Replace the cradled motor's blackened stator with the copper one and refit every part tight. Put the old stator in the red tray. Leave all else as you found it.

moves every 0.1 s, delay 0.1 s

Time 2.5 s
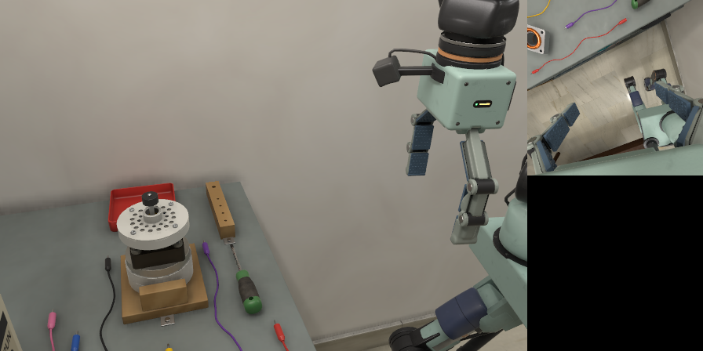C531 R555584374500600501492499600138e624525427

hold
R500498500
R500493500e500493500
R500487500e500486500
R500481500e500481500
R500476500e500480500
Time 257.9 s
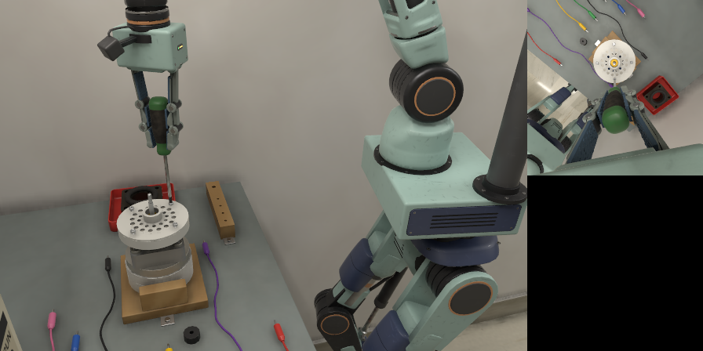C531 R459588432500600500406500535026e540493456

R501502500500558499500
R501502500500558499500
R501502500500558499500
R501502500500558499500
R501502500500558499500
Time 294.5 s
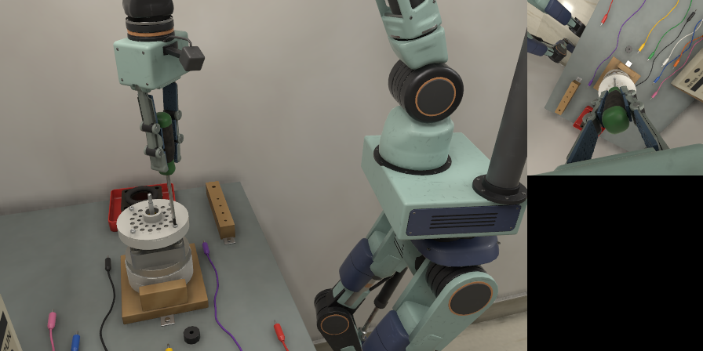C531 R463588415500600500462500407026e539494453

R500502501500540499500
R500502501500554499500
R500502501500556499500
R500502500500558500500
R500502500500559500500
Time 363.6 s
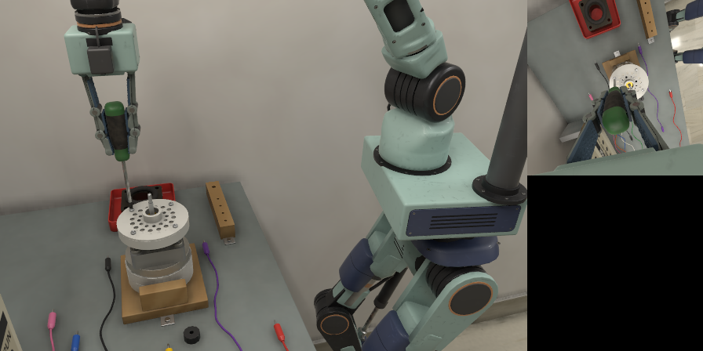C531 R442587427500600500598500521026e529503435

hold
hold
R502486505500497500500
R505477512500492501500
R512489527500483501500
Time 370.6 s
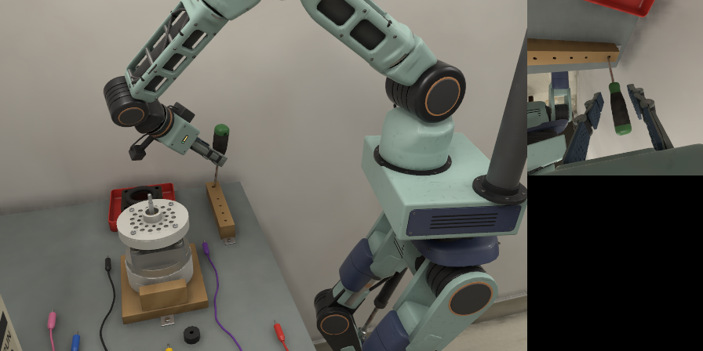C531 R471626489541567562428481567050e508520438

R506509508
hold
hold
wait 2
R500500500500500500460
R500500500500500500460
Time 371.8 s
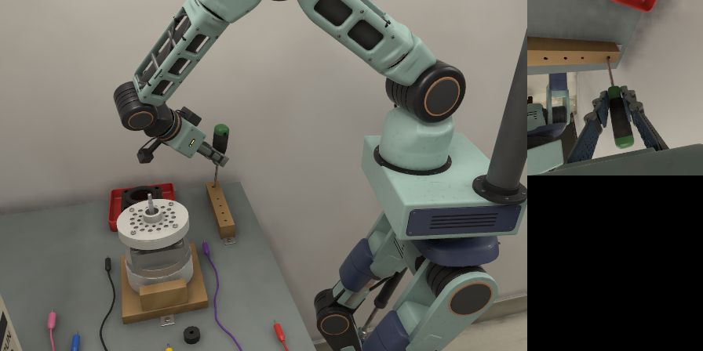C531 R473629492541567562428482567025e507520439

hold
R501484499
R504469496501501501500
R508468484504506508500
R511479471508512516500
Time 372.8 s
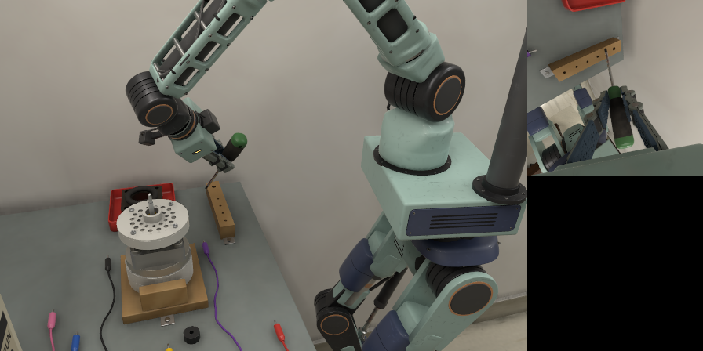C531 R480621469530571563470444577024e523510426

R513517450508525533500
R512517449506525535500e531504464
R513516449504525535500e534505465
R513517448501526536500e536506468
R513517449498527537500e539508469
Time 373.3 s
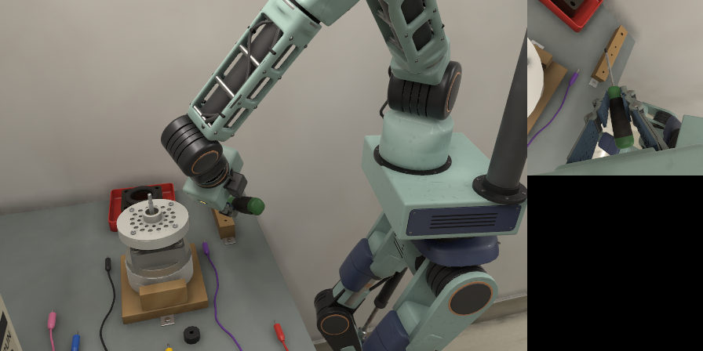C531 R487630442511576564544438565024e539513407

R513516450496526536500
R512518452495524535500
R509525461495521530500
R506532475496516522500
R500535495498509512500
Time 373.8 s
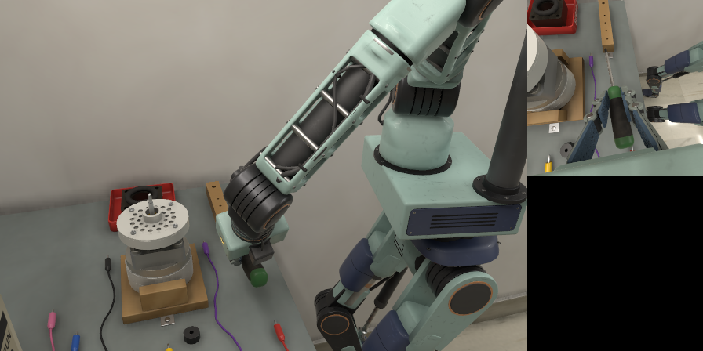C531 R494641416488580559593489535024e560520390

R496532512
R495524518
R497516513
R499508506
hold
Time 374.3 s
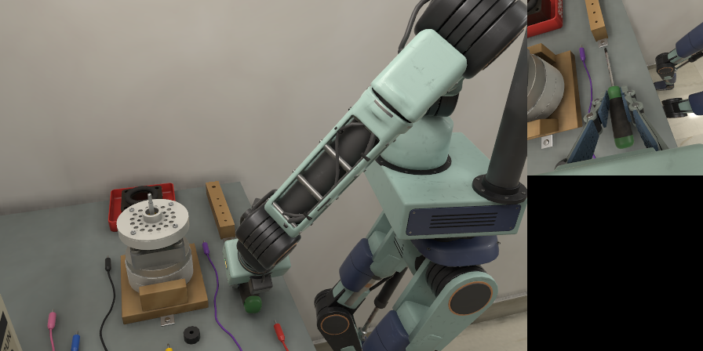C531 R493655419484580558596500527025e559531383

hold
R500504503500499500517
hold
hold
hold
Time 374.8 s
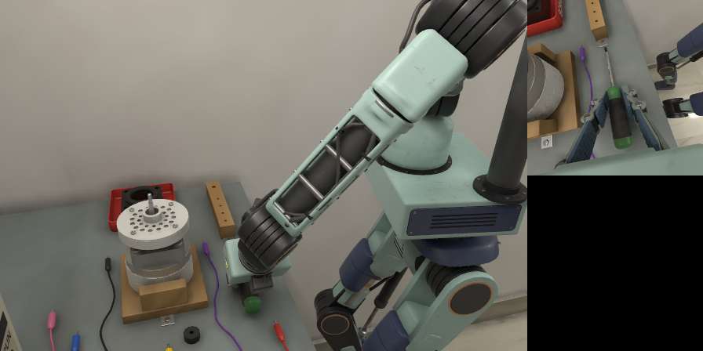C531 R493655419483580558596500528036e559531383

hold
hold
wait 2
R502491493500500500510
R504478485500500499500
R504465480500498498500
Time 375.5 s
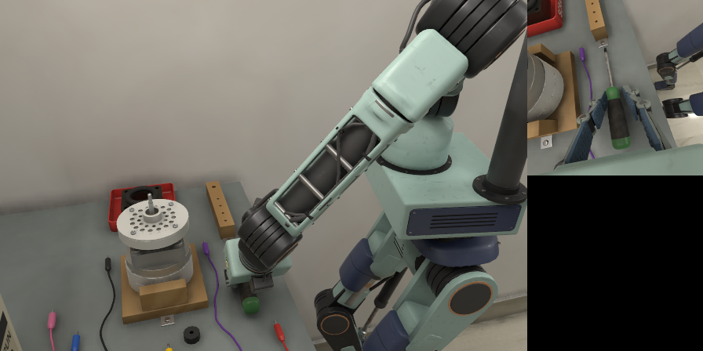C531 R493654418483580558596500528043e560530384

R501461480498494495500
R493474481495484487500
R485489482492474480500
R481497482491469477500
R480498481489466477500
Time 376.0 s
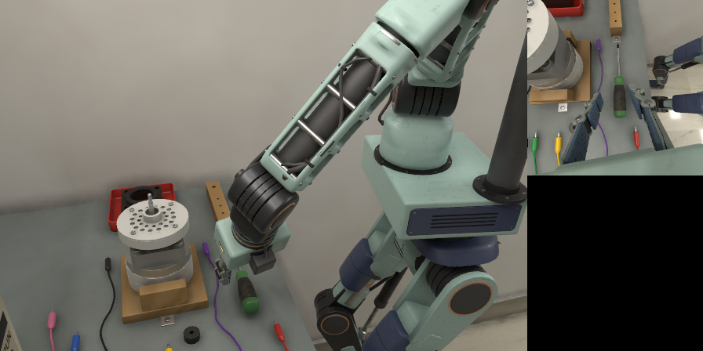C531 R491640408486586549586486549052e558516395

R480499481489465480500
R479498480488464482500
R480498480487463486500
R480498481486462490500
R481498481485462492500
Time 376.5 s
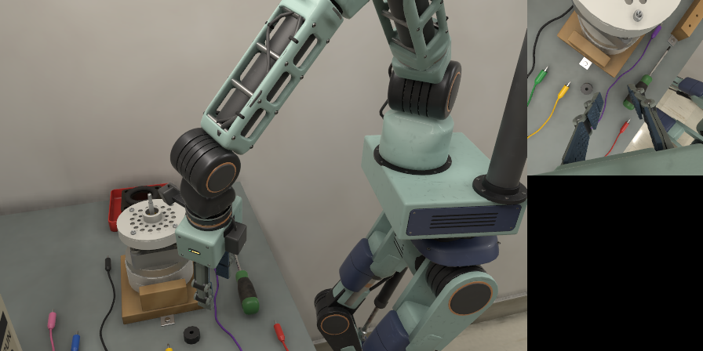C531 R480639397496597524530478593052e538510411

R482500482485464494500
R485509486488472496500
R491516491492482497500
R496513495496492498500
hold
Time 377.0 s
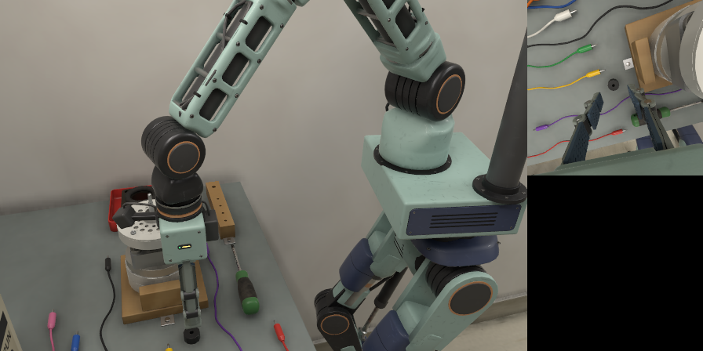C531 R472643389500600501474499596052e525511422

hold
hold
hold
R500515501
R499528501
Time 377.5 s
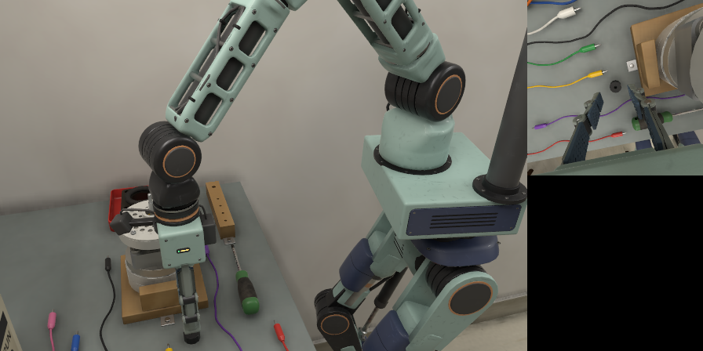C531 R472644389500600500472500596052e524511423

R499532501
R500525500
R501514500
R500504499
hold
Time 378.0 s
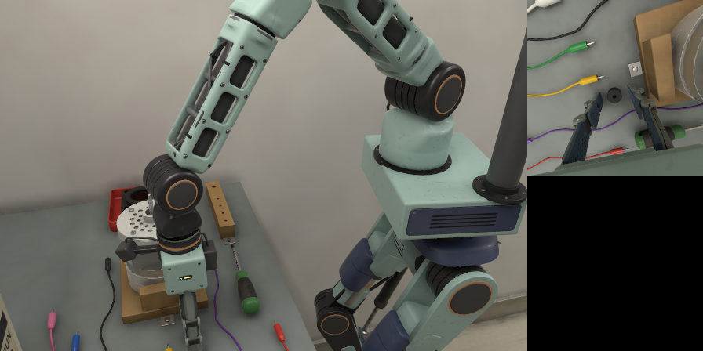C531 R472656389501600500472500596052e519518420

R500500500
R500500500500500500460
R500500500500500500460
R500500500500500500460
R500500500500500500460
R500500500500500500469
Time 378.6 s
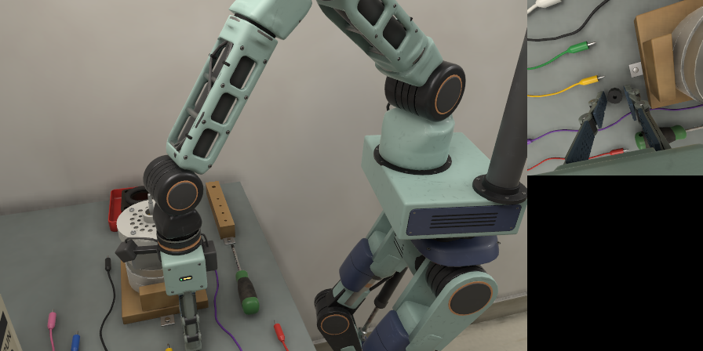C531 R472656389500600500472500596031e519518419

hold
hold
hold
R500484500
R500468501
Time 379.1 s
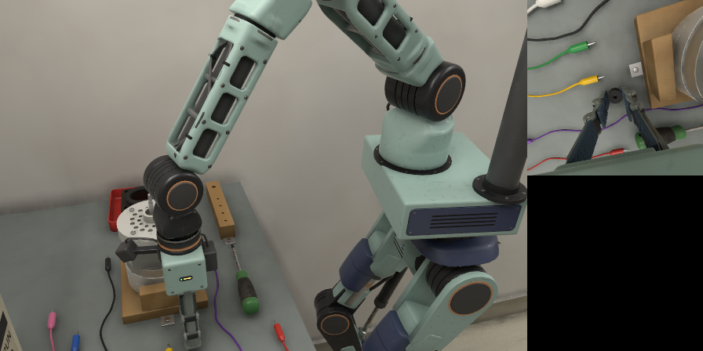C531 R472656389500600500472500596027e519518419

R500456502
R499450503
R497447505
R495447508
R493448512
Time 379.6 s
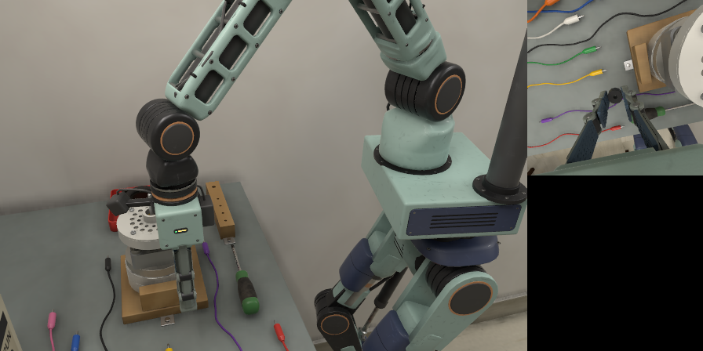C531 R471633390500600500472500596027e528506427

R491450516500499500500
R487452522
R484458527
R480464534
R478471538
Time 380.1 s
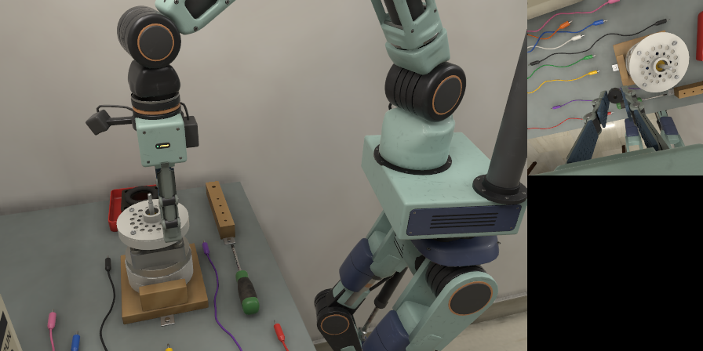C531 R465607400500600499471501596027e536498437

R476475542
R476480540
R483497529
R490512516
R496514506
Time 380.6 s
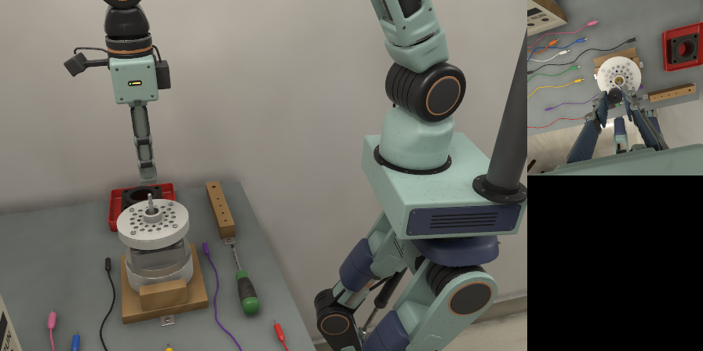C531 R454596420500600499471501596027e534497444

hold
hold
hold
hold
hold
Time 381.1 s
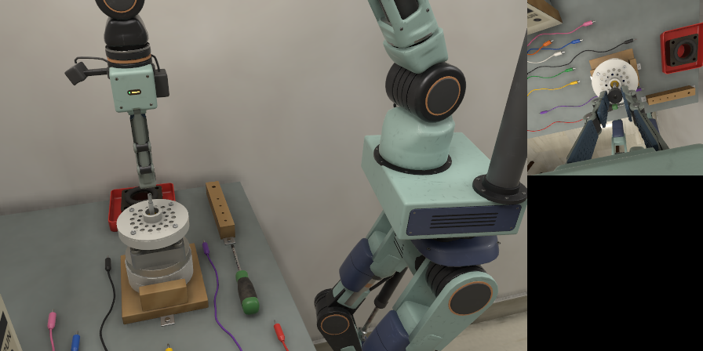C531 R453599422500600500471500596027e532498444

R500507499
R500515498
R500517499
R501514500
R501508500
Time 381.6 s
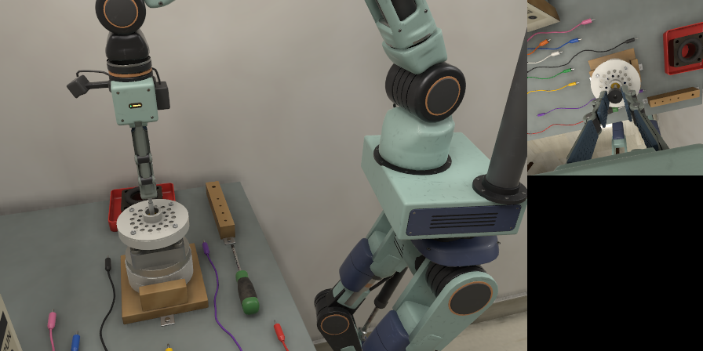C531 R453605421500600500471500596027e531499443

hold
hold
hold
R500504500
R499508500
R499511500
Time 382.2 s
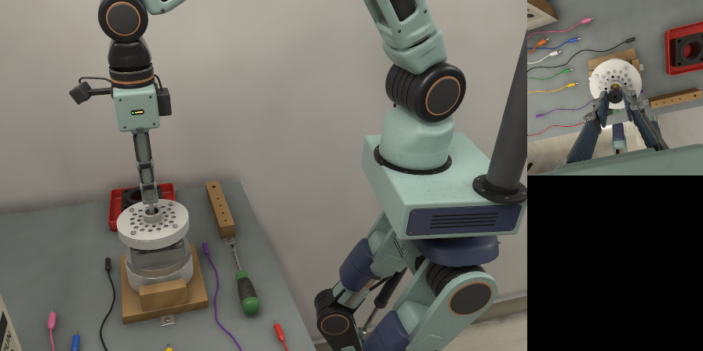C531 R453607421500600500471500596027e530500443

R500511500
R501511500
R500513500
R500514500
hold
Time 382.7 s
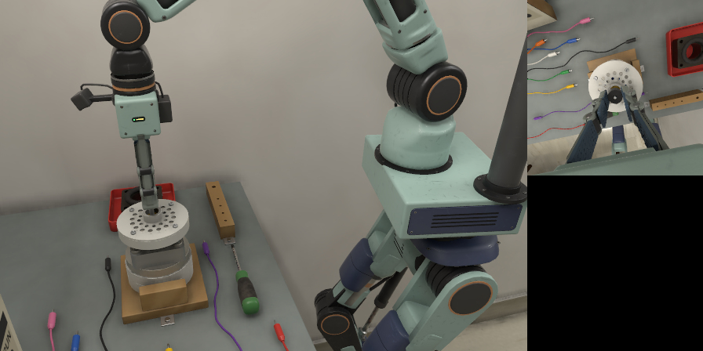C531 R453609421499600500471500596027e529500443

hold
hold
R501508501
R501504501
R501501500
R501498500
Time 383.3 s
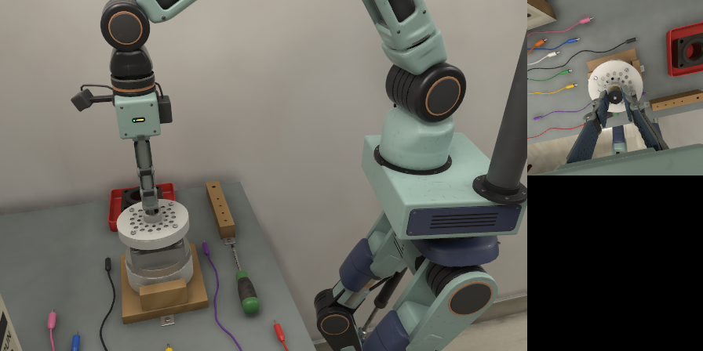C531 R453610421499600499471500596027e529500443

R500497500
hold
hold
hold
R500498500500500500523
hold
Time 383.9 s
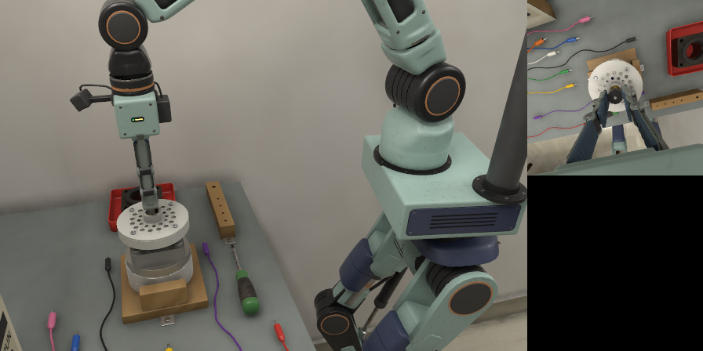C531 R453609421500600500471500596027e529500443

hold
hold
hold
hold
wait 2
R500486500500500500530
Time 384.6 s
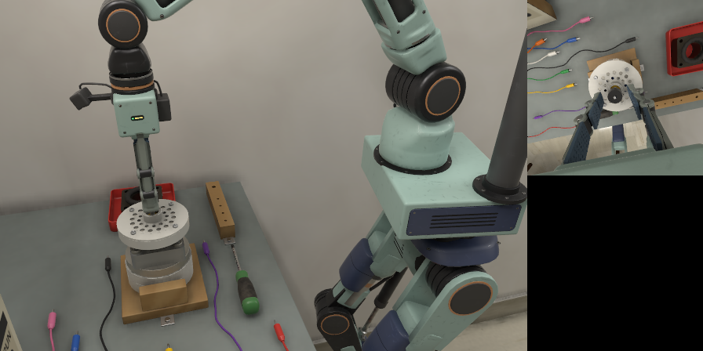C531 R453609421500600500471500596050e529500443

R502471501
R511462503
R521461506
R531465509
R536471511
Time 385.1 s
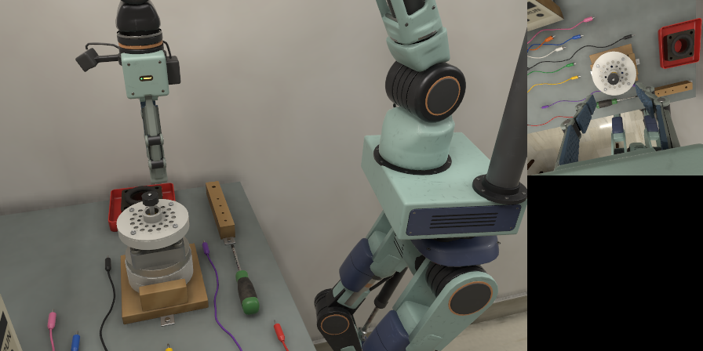C531 R459592423500600500471500596080e538495446

R534477510
R526483508
R514491504
hold
hold
